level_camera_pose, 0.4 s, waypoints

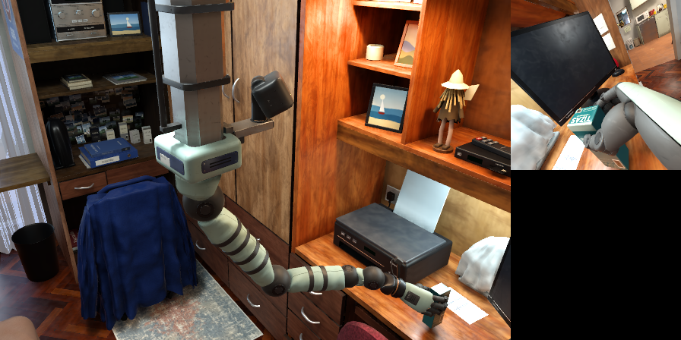R 602 997 1115, 78 42 45, 50 0 -87, 35, tips 15 21 124, 23 70 125, 5 71 125, -13 71 122, -32 66 109. Base. Camera 1146, 0 43 90, 100 0 0
R650749529578542545550500413035t500500500i500500500m500500500r500500500l500500500 B500500500

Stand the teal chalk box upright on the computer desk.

R651755529579542545549500413020t501512497i500494499m500496499r500498500
